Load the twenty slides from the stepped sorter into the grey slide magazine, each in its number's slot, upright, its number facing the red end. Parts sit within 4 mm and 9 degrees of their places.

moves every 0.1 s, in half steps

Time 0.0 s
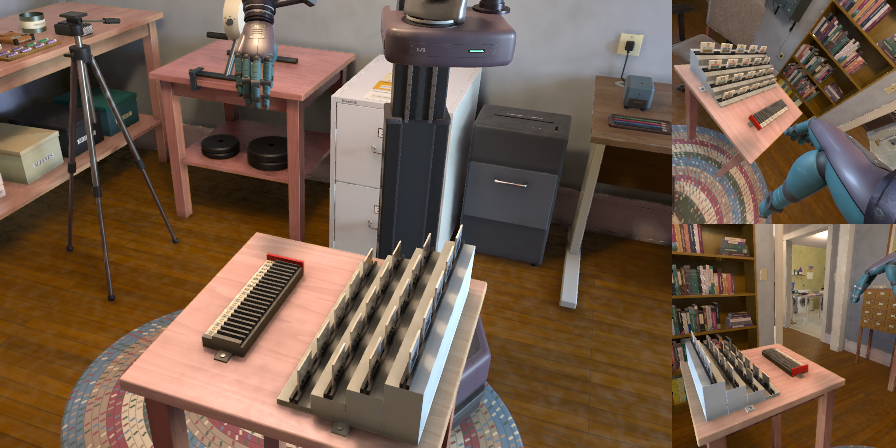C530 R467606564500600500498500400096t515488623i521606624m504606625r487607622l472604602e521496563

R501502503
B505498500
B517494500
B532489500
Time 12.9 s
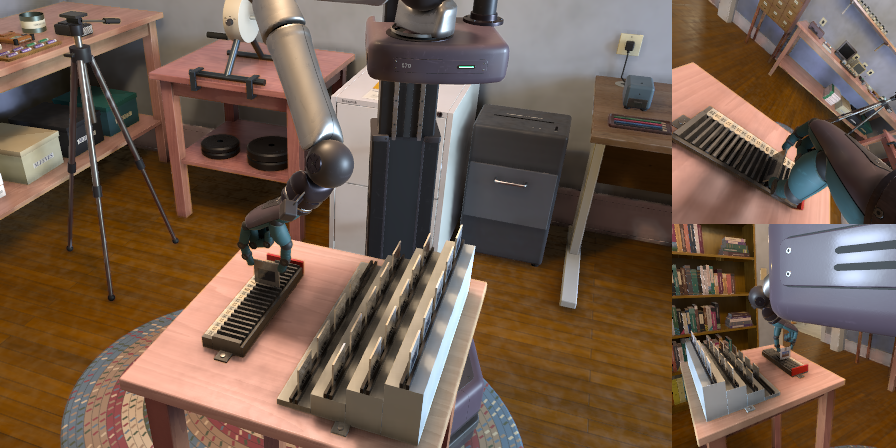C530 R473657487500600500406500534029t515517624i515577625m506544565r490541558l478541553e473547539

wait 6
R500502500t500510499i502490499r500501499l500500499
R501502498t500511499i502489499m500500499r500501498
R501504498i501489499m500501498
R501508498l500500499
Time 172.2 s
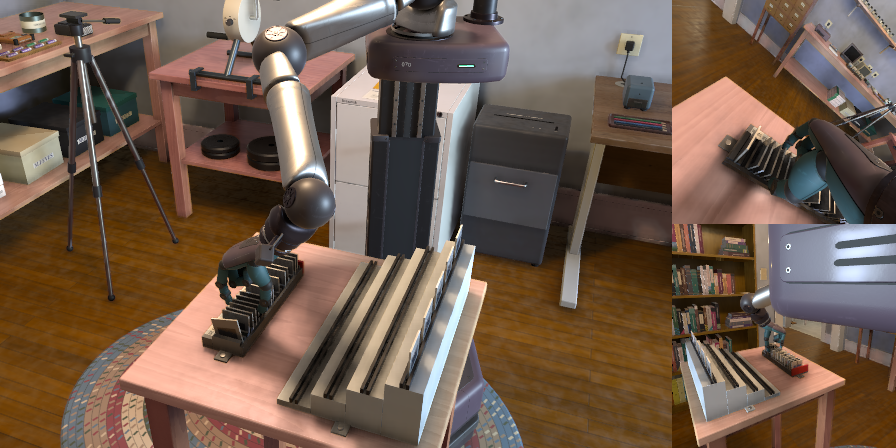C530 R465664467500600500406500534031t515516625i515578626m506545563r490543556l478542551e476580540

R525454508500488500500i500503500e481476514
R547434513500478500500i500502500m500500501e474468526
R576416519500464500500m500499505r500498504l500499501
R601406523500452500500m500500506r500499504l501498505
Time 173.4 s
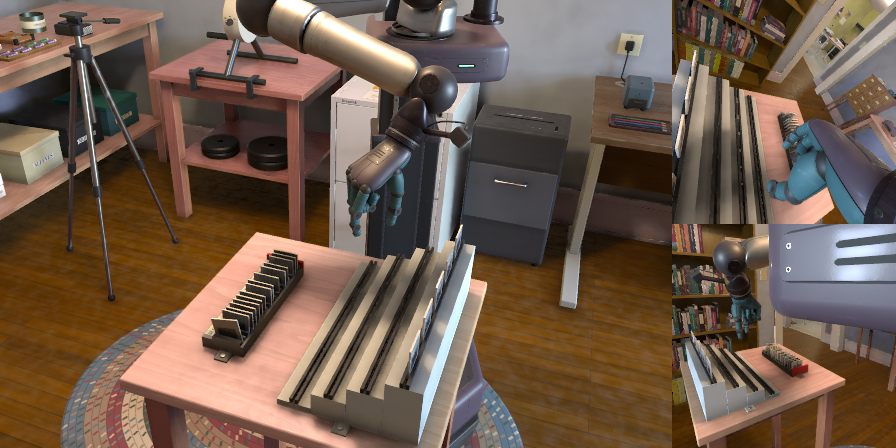C530 R522632480500600500419500442034t515513625i515581626m506543574r490540566l478539559e470560543

R634500533500434500500e528490455
R622500530500440500500e530494456
R606500526501448498500
R592502524501456498500
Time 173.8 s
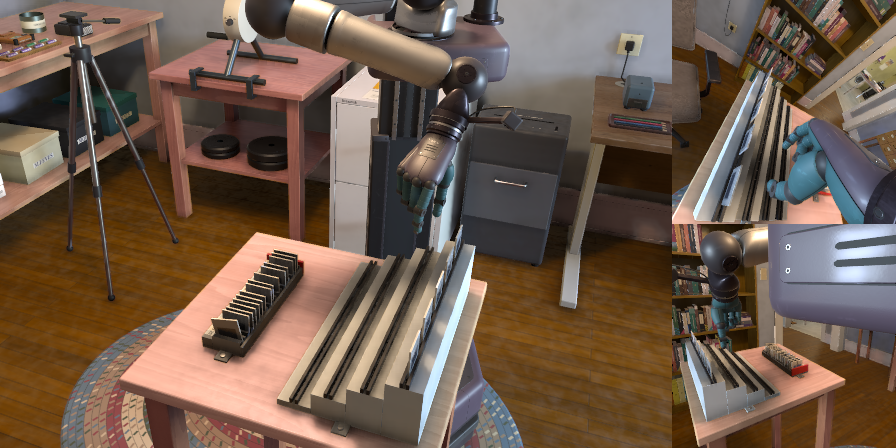C530 R544632485499600500446500416034t515513625i515581626m506543574r490540566l478539559e475559535

R574502521501464498500
R558502516500472500500e519500476
R541504511500480500500
R527508509498486499500
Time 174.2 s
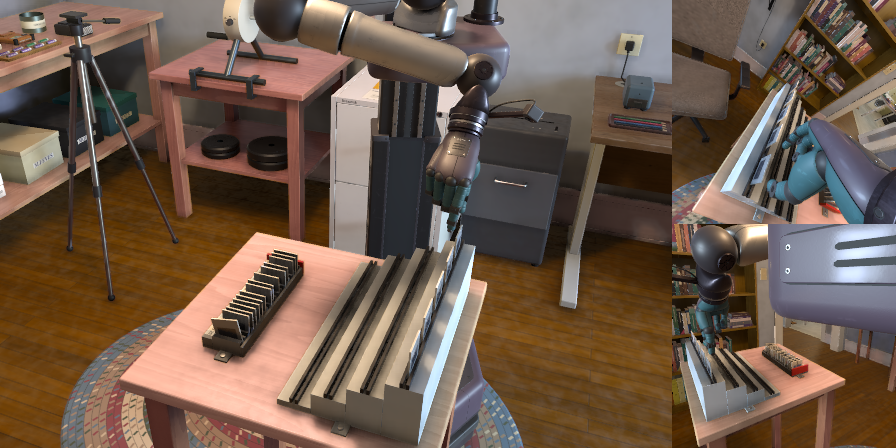C530 R555632488500600500462500407034t515513625i515581626m506543574r490540566l478539559e479559530

R511510505
R503512503
hold
hold
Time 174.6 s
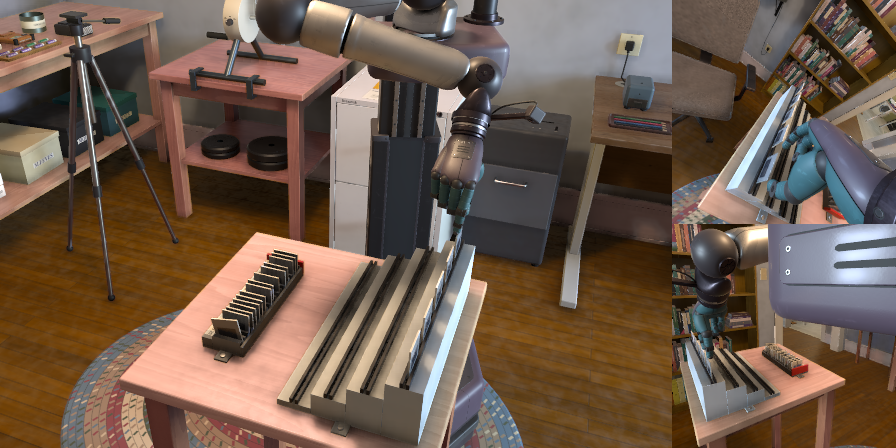C530 R557634489500600500466500406034t515513625i515581626m506543574r490540566l478539559e480560530

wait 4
R499502502
hold
hold
R499512502
R498522504
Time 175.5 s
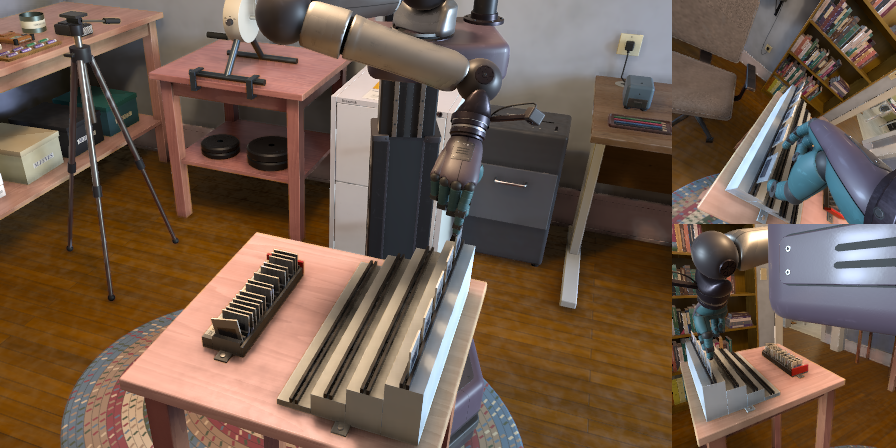C530 R557635488500600499465499406034t515513625i515581626m506543574r490540566l478539559e480560530

R498532504
R499536502
R499534502e504520500
R501526503t500505500i500495500
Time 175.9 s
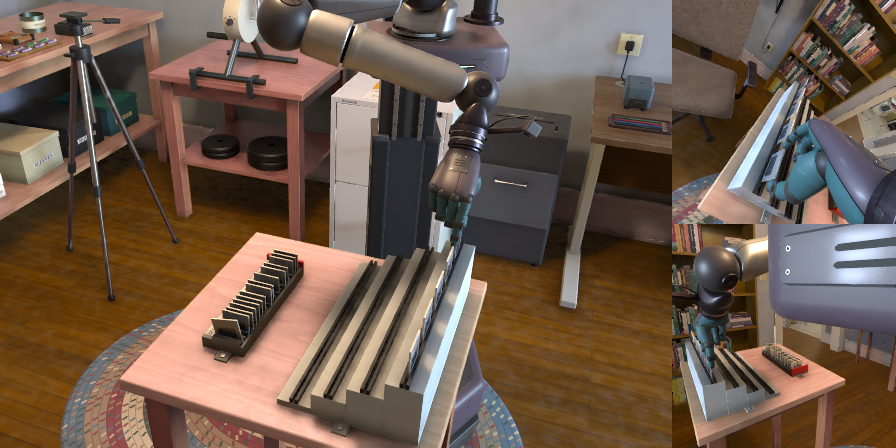C530 R557640489500600500465500406034t515513625i515581626m506543574r490540566l478539559e480563530

hold
Ri500495500
Rt500501500
R499500502t500506499i501493499m500500498r500500498l501500499
R499492502m500500497r500500497l501500497
R493484501500504500500t500508499i501492499m500500497
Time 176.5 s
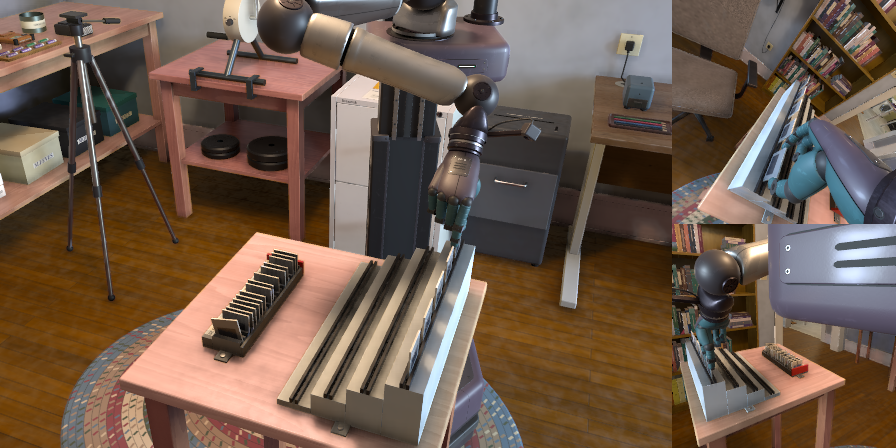C530 R556641489500600500465500406029t515516624i515577626m506544573r490540564l479539558e480564530

R473476502500514500500m500500497r500500497l500500497
R447474501500530500500m500500497r500500497e476488527
R410480503500548500500t501507499m500500497l500501498e466494544
R382490502500564500500m500500497r500501498e456500557
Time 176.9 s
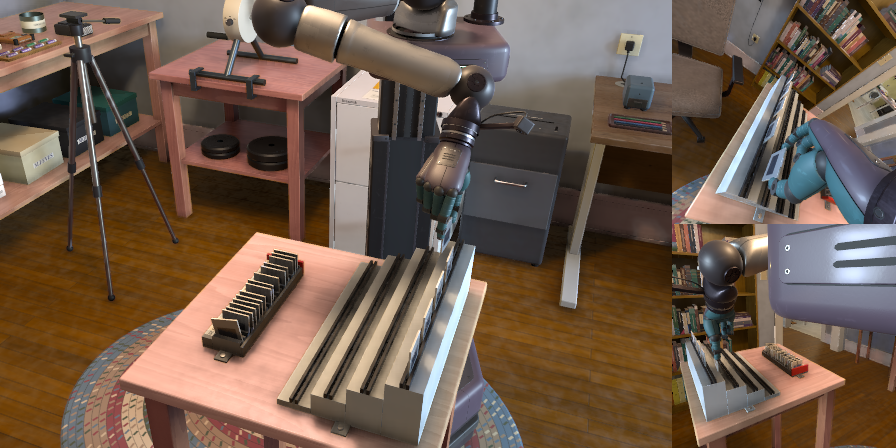C530 R549637489500600500452500412029t515516624i515576626m506544569r490540561l479539555e477562534

R355498504500578500500e453506569
R340500504500586500500m500501498r500501498l500501499e455508574
R331500504500592500500e456506577
R328502505502592501500e462506573
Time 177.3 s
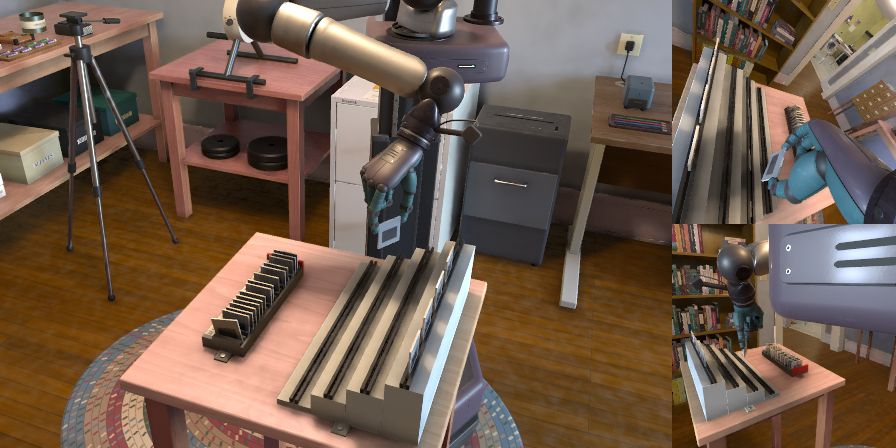C530 R522636489501600500416500446029t515516624i515576626m506544566r490541559l478541553e469563547

R333502505502590501500e473498558
R342504504502588501500e481480540
R356514502499580502500e485484531
R370528504499572502500e491500522
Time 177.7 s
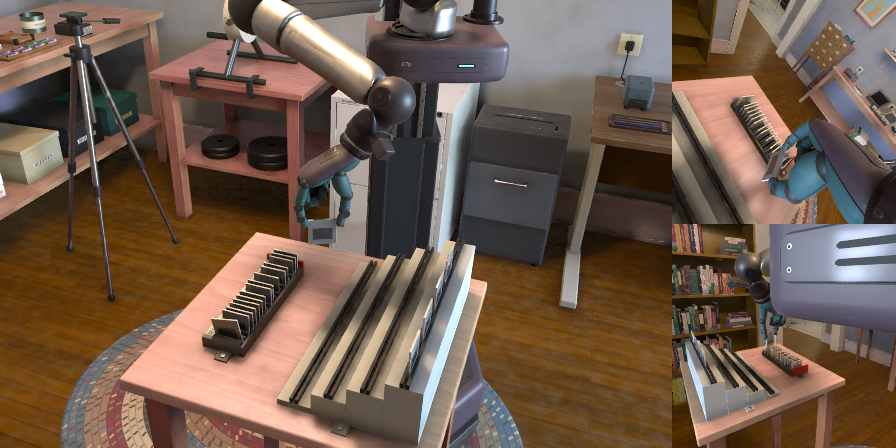C530 R494637489501600500400501496029t515516624i515576626m506545566r490541559l478541553e464562556

R390552503499560502500e498530514
R410570503499550502500
R434582502500538500500
R454584502500526500500
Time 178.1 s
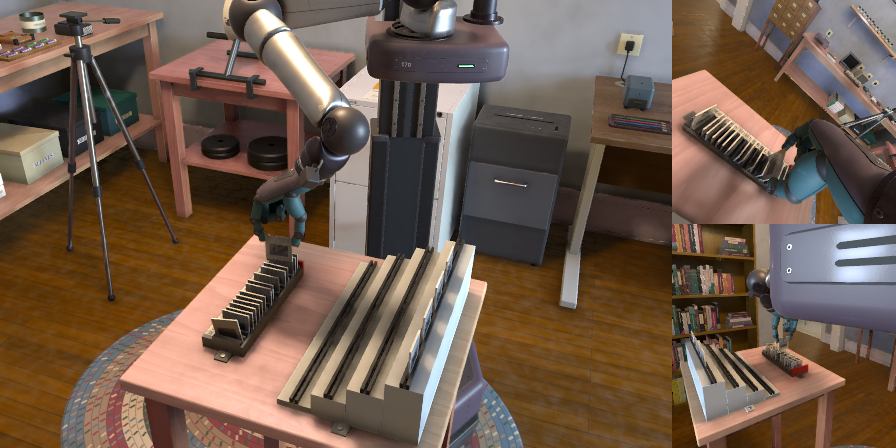C530 R477647489501600500404501528029t515516624i515576626m506545566r490541559l478541553e464568558

R473572502499514502500
R488554503499506502500e509530495
R497530503
R501514503
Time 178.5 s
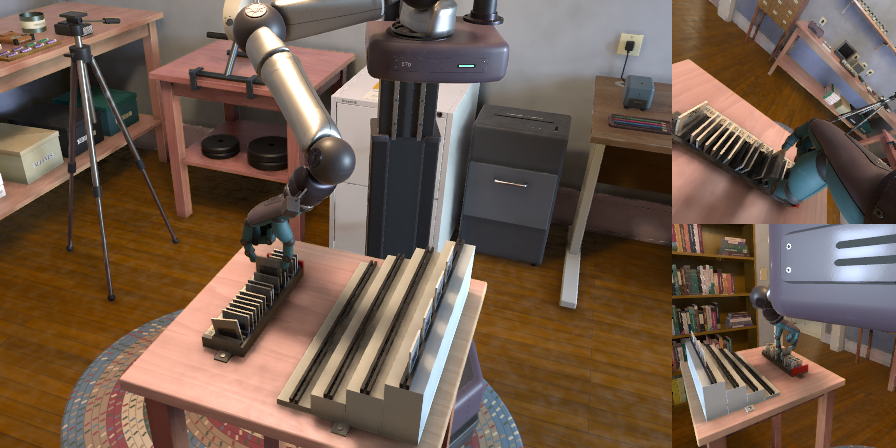C530 R473658489500600500406500534029t515516624i515576626m506545566r490541559l478541553e466574557

hold
hold
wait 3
R504500502
hold
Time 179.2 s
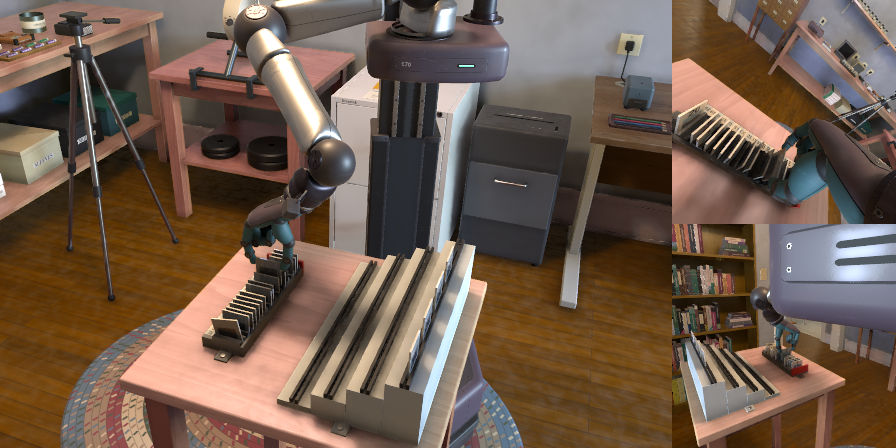C530 R473658489500600500406500534029t515516624i515576626m506545566r490541559l478541553e466574557

hold
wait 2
R503502503500504500500
hold
R503506503500504500500
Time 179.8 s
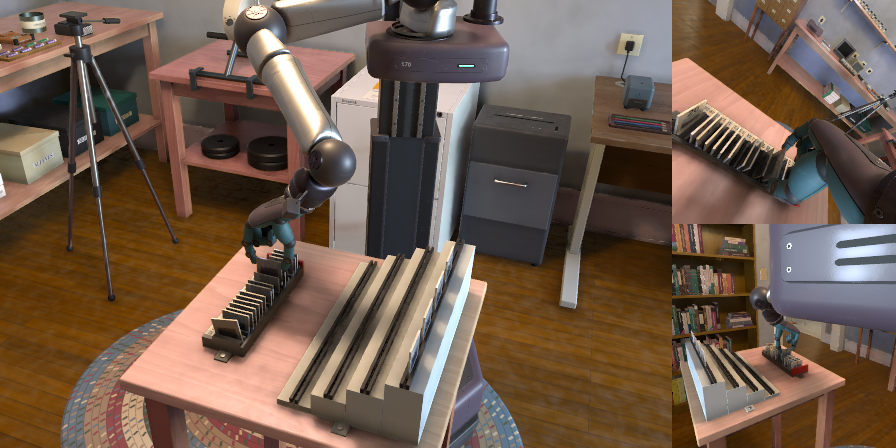C530 R474658489500600500407500536029t515516624i515576626m506545566r490541559l478541553e466575556

R503510503
R503514503
R501514503
R502514501
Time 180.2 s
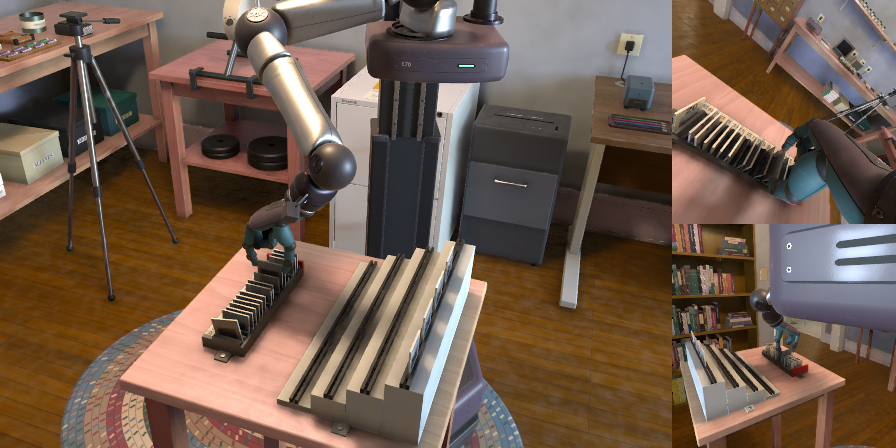C530 R474660490500600500407500536029t515516624i515576626m506545566r490541559l478541553e467576556

R502514501
R502516501
R501516503
R501516503
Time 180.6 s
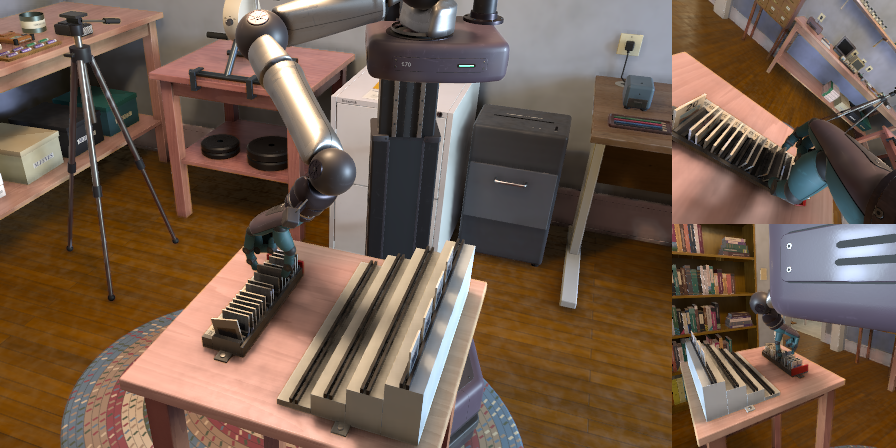C530 R474662490500600500407500536029t515517624i515577626m506545566r490541559l478541553e467577556

R501516503
R502514501
R502510501
hold
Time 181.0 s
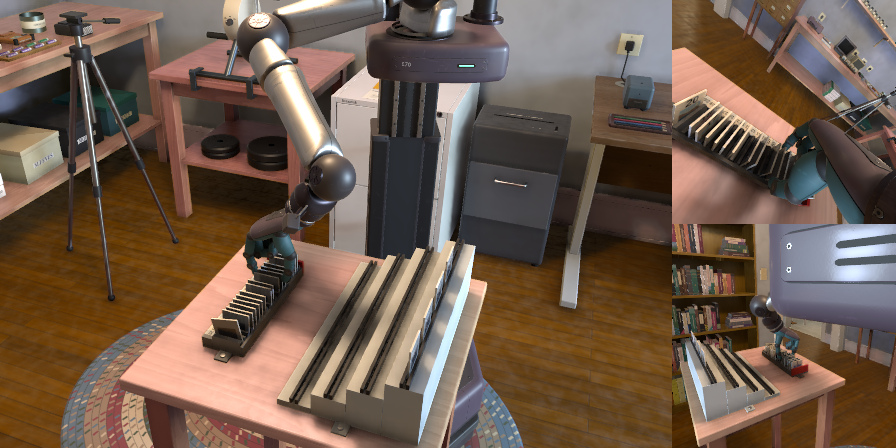C530 R474665490500600500407500536029t515517624i515577626m506545566r490541559l478541553e467578555

hold
hold
R501500503t500503500i500496500
R501498503t500501500i500500501
R502486501t500498500i500502500
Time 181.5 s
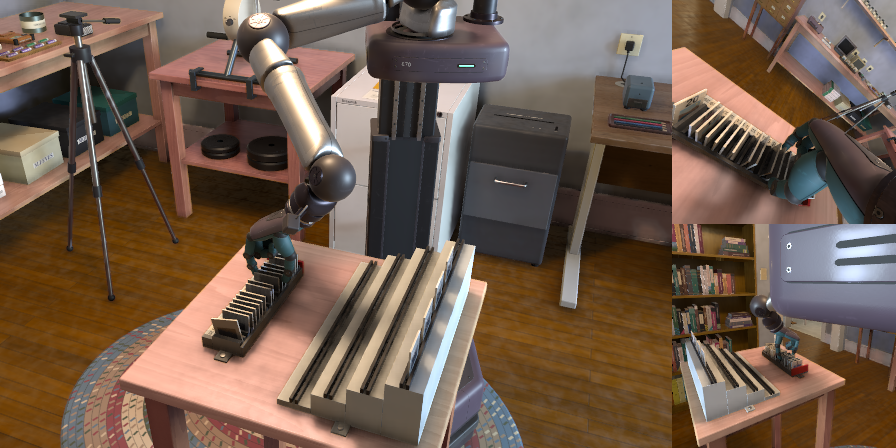C530 R474665490500600500407500536030t515516624i515577626m506545566r490541559l478541553e467578555

R509472499500496500500t500497500i500503500
R528450495500484500500i500502499e491470501
R555430489500468500500i500502500m500500501r500500501l500500501e491458496
R587410480500448500500m500499504r500499503l500499502e492444488
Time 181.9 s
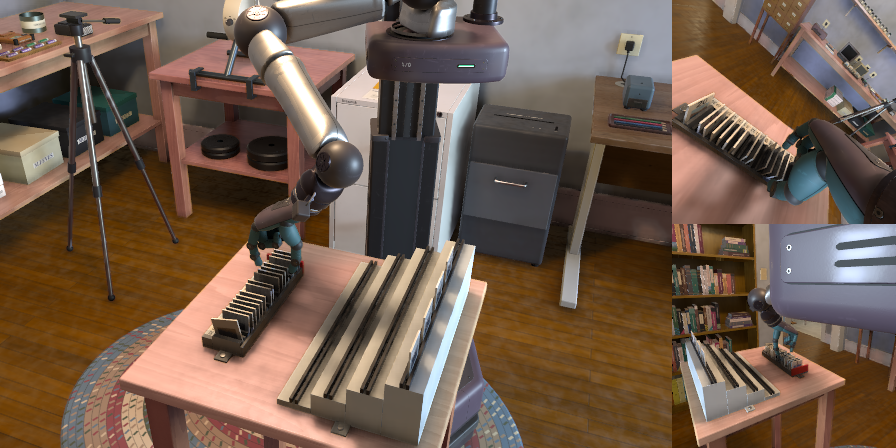C530 R478657489500600500404500529034t515513624i515580626m506545566r490541559l478541553e466574555

R617400471500432500500m500499505r500498503l501498503e498432473
R642400467500418500500m500500505r500498503l501498503e509430458
R656406464500408500500m500500504r500500502l501499503e517432451
R664424461500404500500r500500502l500500502e524440443
